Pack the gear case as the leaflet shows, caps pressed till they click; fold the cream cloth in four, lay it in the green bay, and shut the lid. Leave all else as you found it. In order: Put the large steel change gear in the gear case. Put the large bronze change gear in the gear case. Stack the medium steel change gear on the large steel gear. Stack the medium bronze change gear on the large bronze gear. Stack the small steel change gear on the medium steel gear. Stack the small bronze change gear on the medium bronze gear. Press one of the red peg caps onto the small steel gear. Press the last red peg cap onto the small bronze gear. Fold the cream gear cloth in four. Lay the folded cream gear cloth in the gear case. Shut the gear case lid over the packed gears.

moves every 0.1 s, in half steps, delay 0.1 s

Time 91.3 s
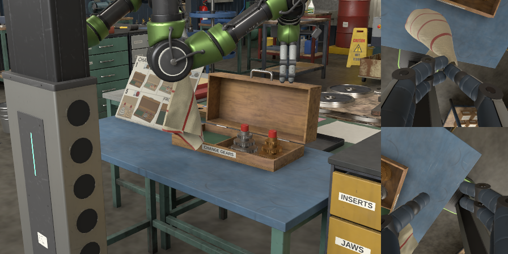C517 R566565580500600498485498401039t500472645i512528646m488528646e488547548 L495558642519597487581477446000t500508646i512496648m488496647e403547622

L605484373493516493500
L605486373494514494500
L605486373496514493500
L604488374496514493500
L595492383496514493500
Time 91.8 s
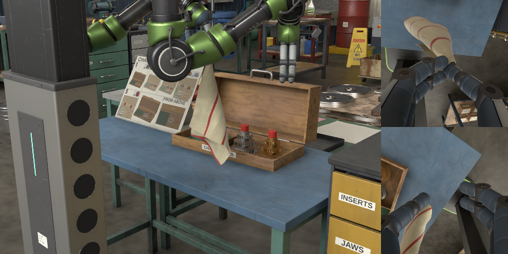C517 R566565580500600498485498401039t500472645i512528646m488528646e488547548 L516555617520596483574473439000t500508646i512496648m488496647e416547626

L582500398496512496500
L548516434
L510534476500502500500
L466550528503496503500
L430562566504492504500
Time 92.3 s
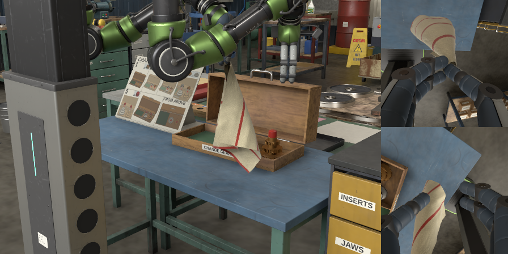C517 R567565580499600498485498401039t500472645i512528646m488528646e488547548 L524559606520596481571472435000t500508646i512496648m488496647e422546625

L410570591506490506500
L401574599507490507500
L401580599507488507500
L402586598508488509500
L405594595508488509500
